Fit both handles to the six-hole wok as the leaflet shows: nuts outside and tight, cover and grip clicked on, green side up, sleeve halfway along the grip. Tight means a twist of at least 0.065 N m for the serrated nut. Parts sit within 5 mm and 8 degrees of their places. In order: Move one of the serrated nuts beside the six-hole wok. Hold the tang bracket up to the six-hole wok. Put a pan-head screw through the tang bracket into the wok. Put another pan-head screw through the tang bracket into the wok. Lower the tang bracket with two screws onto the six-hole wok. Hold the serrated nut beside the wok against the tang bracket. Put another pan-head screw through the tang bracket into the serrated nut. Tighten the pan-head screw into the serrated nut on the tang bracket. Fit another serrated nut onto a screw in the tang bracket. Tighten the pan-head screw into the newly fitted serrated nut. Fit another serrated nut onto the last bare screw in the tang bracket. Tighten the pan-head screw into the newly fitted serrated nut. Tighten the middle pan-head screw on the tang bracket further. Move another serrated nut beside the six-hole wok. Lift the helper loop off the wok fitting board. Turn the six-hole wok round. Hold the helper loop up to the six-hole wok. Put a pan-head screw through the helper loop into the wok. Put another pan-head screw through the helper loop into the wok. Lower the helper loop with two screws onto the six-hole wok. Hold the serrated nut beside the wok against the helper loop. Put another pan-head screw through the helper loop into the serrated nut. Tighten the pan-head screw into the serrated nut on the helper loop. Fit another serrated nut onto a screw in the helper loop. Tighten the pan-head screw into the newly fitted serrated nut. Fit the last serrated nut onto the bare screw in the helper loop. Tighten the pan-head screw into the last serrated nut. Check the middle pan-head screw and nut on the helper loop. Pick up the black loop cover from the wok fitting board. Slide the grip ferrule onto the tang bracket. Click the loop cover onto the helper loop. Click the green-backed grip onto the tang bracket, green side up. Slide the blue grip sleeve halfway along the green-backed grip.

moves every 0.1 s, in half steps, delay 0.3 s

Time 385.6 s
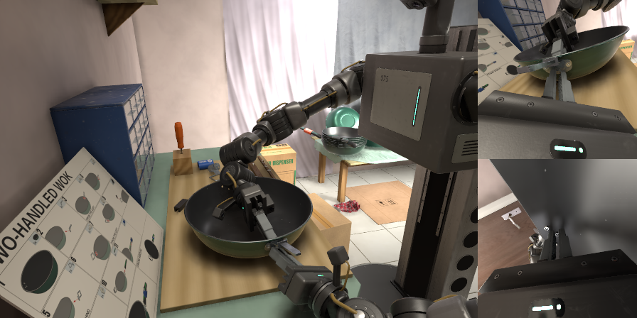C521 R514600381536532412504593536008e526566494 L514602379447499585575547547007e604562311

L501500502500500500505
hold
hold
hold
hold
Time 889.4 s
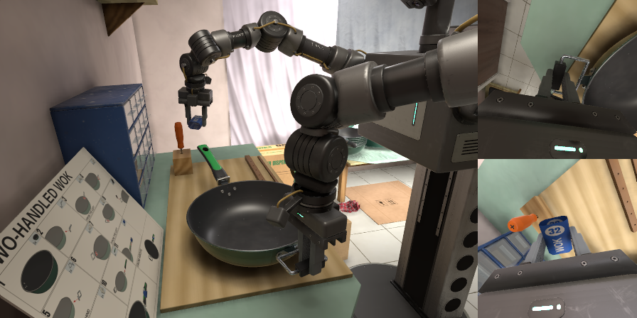C521 R457566512492598518599510488046e524491518 L528595358500600500455500589019e576503327

R497508488511462495500
R498510490511462495500
R498510492511462495500
R498512492509468496500
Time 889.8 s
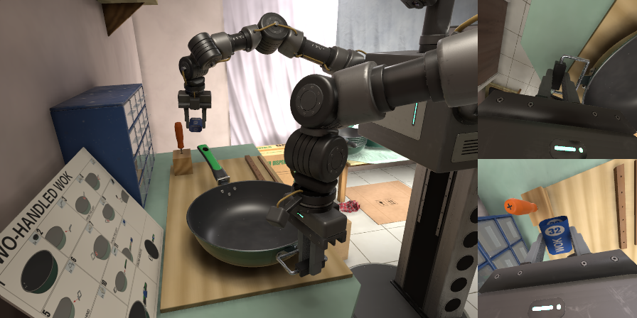C521 R456568509490597522599507515046e524493514 L528595358500600500455500589019e576503327

R498516492506472495500
R502532481505484496500
R506546471502494499500
R509538467 L500500500
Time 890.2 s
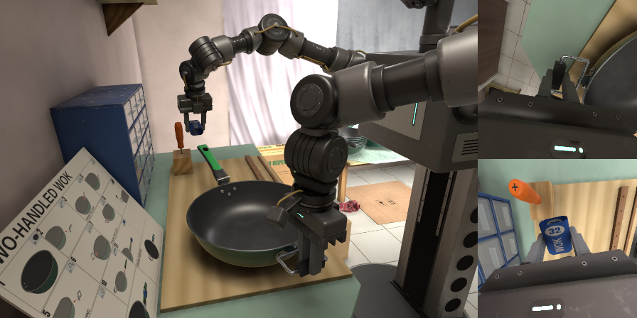C521 R456570507487596526592502539046e524493511 L528595358500600500455500589019e576503327

R512520474
R509506485
hold
hold
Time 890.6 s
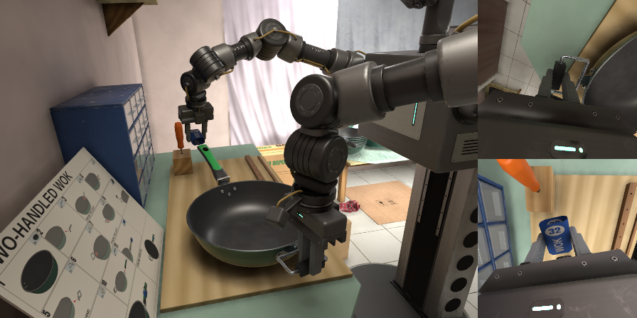C521 R457577502487596526590500544046e522497509 L528595358500600500455500590019e576503327

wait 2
R508504488
R513508476
R519510469
R518510467
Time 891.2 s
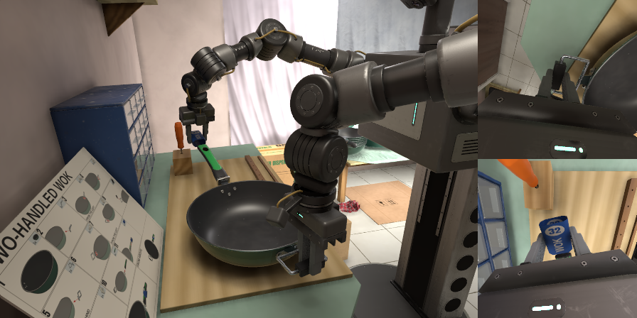C521 R458578500487596526590500544046e522497508 L528595358500600500455500590019e576503327

R520514462
R522516457
R526516451
R527516450
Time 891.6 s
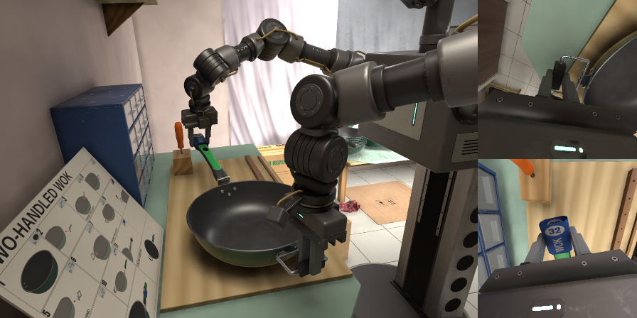C521 R461579495487596526590500544046e523497507 L528595358500600500455500589019e576503327

R527516450
R526518451
R527518448
R526518451
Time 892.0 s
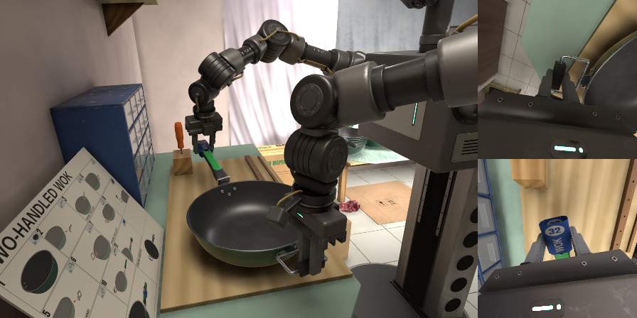C521 R465583485487596526590500544046e523499502 L528595358500600500455500589019e576503327

R519512460
R512510474
hold
hold
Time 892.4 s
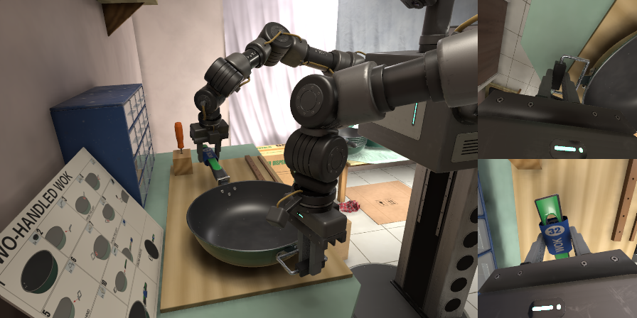C521 R470586476487596526590500544046e524501496 L528595358500600500455500589019e576503327

hold
hold
hold
hold
R499500503
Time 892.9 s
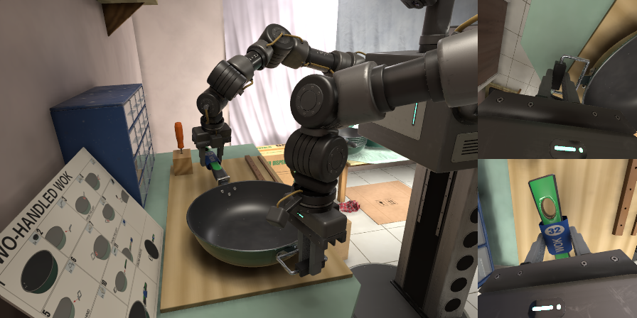C521 R472588472487596526590500544046e525502493 L528595358500600500455500589019e576503327

hold
hold
hold
R500502500500500500518 L500500500500500500517
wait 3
R504476494 L500478500
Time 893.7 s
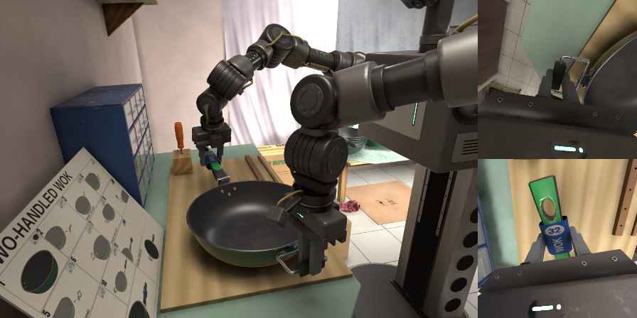C521 R472588472487596526590500544046e525502494 L528595358500600500455500589019e576503327

R512432483 L502442499
R527400481 L508414503
R545392488e539414504 L520408504e529442506
R559402504e543406522 L532414507e538432507
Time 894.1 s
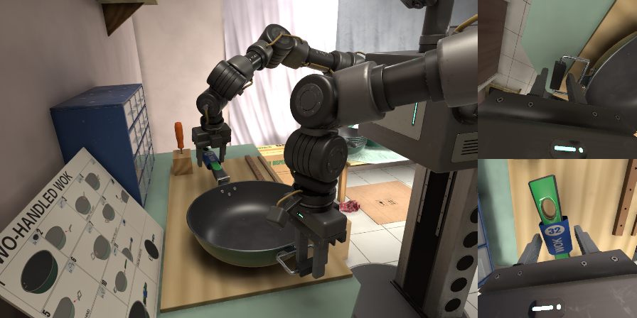C521 R472587472487596526590500544064e525501493 L528593357500600500455500589036e576502327

R568410515e548402533 L544420510e546438503
R567422515e545416534 L552422513e552446498
R554438512 L559424513e558442502
R534462506 L553432511e554446506
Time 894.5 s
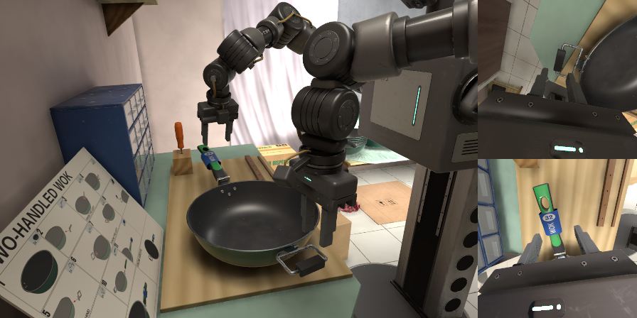C521 R480567469486596526590501544064e532486494 L531576358500600500455499589036e582491327

L539450508
L522470505
R498502501
hold
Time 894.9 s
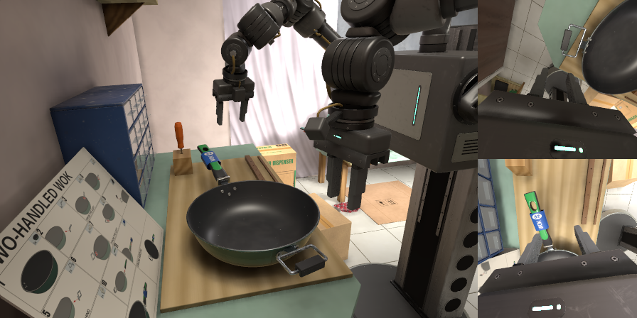C521 R490554471486596526590501544064e539472500 L541562360499600500455499590036e594480327

hold
hold
R500500500
hold
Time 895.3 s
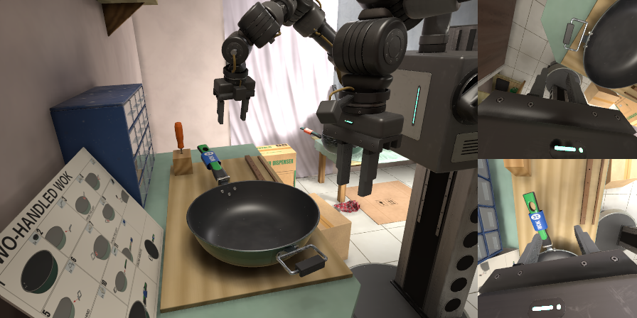C521 R491554471487596526590500544064e539472500 L545557361500600500455500589036e597478327

hold
hold
hold
hold
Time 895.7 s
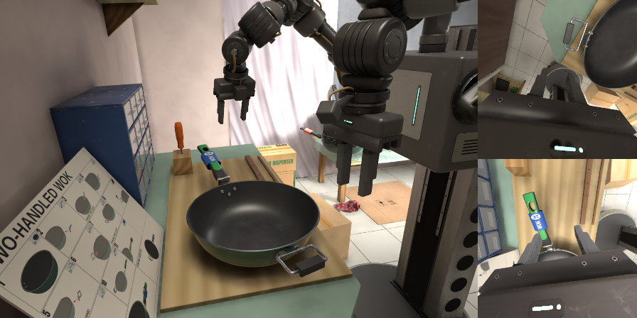C521 R491553471487596526590500544064e539472500 L545557361500600500455500590036e596478327

hold
hold
hold
hold
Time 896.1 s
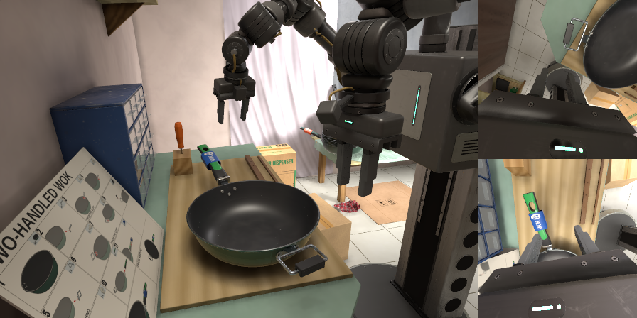C521 R491554471487596526590500544064e539472500 L545557361500600500455500590036e596478327

done
